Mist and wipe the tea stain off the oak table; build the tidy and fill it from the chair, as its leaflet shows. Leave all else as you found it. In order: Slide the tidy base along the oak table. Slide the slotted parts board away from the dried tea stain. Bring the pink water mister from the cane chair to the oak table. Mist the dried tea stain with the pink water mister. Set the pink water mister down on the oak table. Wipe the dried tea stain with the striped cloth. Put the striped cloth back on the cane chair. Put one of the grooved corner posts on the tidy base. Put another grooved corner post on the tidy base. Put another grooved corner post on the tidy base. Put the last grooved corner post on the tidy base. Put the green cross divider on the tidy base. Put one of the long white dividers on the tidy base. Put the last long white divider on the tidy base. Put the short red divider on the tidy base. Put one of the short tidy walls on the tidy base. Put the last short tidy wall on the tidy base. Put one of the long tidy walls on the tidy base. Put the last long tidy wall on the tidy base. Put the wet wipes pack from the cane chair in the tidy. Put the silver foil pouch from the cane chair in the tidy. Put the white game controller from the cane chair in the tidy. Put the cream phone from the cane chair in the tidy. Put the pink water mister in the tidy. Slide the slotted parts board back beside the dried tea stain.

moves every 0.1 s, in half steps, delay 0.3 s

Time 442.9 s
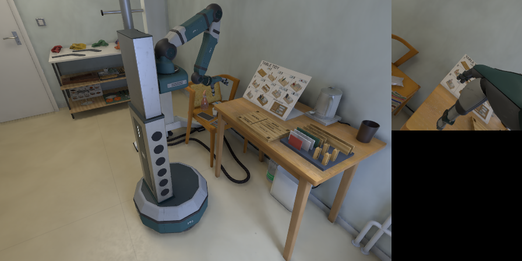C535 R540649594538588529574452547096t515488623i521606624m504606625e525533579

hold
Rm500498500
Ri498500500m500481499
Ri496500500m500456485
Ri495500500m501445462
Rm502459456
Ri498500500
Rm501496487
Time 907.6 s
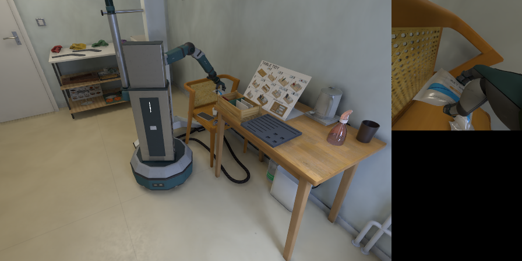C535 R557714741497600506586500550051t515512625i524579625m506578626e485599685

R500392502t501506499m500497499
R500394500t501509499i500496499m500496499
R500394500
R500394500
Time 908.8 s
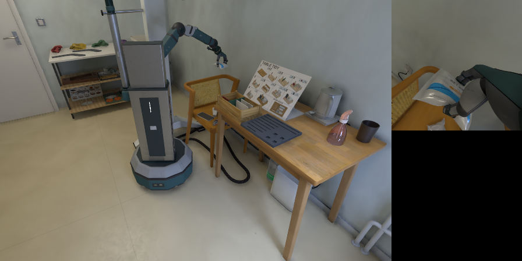C535 R557650741497600506586500550052t515511625i524579626m507578626e469567673

Rt501509500i499496500m500496499
Rt501510499m500495499
Rt500508499
Rt500506499m499497499 B498500500
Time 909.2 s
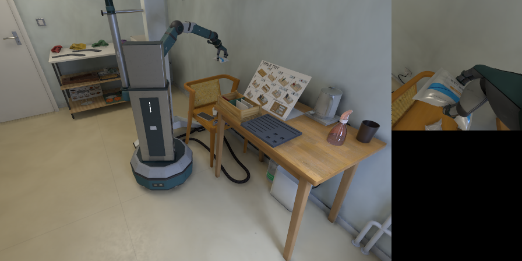C535 R557639741497600506586500550052t515512625i524579625m507578626e466563671

Rt500504500 B494500502
Rt500503500i500498500 B487500505
Rm500498500 B480500508
Rt500504500 B473500510
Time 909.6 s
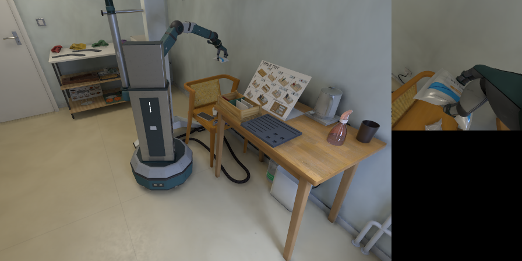C535 R557640741497600505586500550050t515513624i523578626m506577625e466563671

Rt500504500 B466500513
Ri500498500 B460499515
Rt501504500 B454499517
B449499518
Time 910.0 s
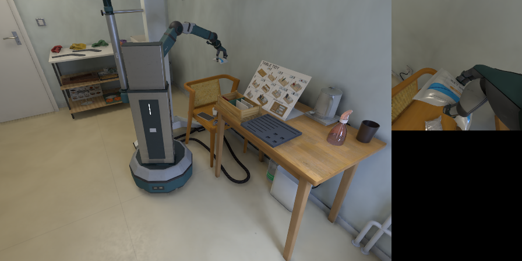C535 R555640735497600505585500552052t515511625i523578626m506578626e465563664

Rt501506499 B443499519
Ri500497499m500497499 B438499521
R498498500t500507499 B435499522
Rt500506500 B432498524
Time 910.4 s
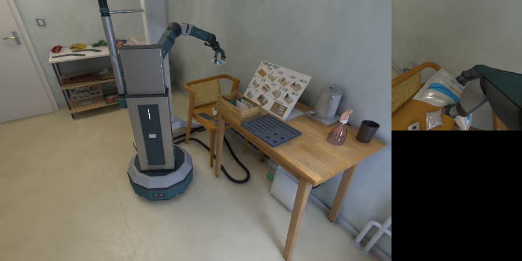C535 R548640719496600505582500557053t515511625i524579626m506578626e463563643

Rt500505500i500498500 B429498525
Rt500504500m500498500 B426498524
B425498524
Rt500504500 B424498526
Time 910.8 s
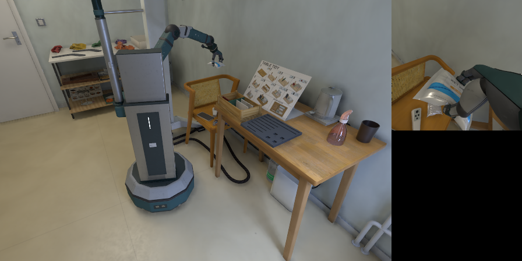C535 R542639703496600505578500562051t515512624i524578625m507577625e462563624

B424498525
B424498525
Rt500506500 B426498525
Rt500507500i500497500m500497499 B428498524
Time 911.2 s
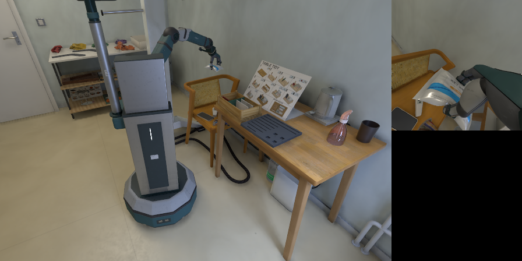C535 R537639677496600505573500568052t515511624i524579625m507578626e464563589

B431499523
B433499522
B437499522
Rt500504500 B442499521
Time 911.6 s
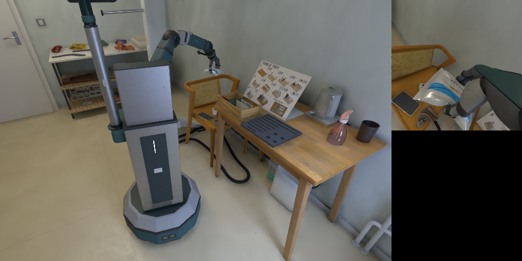C535 R534639655495600504568500573051t515512624i524578625m507578625e467563562

Ri500498500 B447499518
Rm500498500 B452499516
R502500500 B458499514
Rt501506500i500497500 B465499512
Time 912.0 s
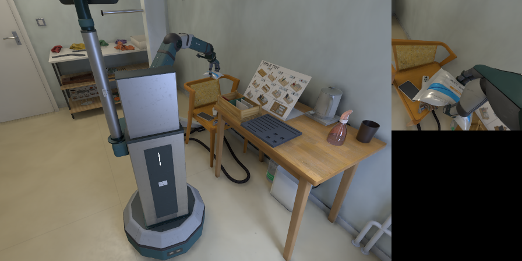C535 R532639639495600504564500577051t515512625i524578625m507578625e470563545

B471499509
Rm500497499 B477500507
B484500504
Rt500505500 B492500503
